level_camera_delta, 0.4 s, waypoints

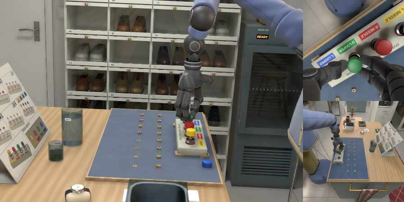R 162 513 1552, 0 100 0, -62 0 -78, 21, tips 0 -22 176, 15 21 178, -15 21 178. Camera 610, 1 29 96, 100 -4 0

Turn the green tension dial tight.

R499499498500578501485t500520491i500485495m500485495
